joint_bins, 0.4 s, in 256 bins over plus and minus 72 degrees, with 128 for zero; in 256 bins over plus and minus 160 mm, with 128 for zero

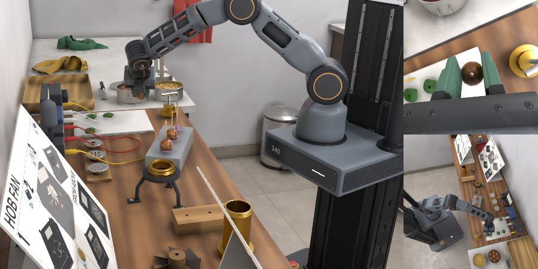R joints 42 45 80 132 -56 107, 406 -471 89, -30 -56 -77, -86 50 -2, 30. Torso joints 484. Base. Camera 1089 912 576, -52 -77 -38, -84 55 3

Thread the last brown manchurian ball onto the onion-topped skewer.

121 100 152 128 135 114 75 128 128 128 128
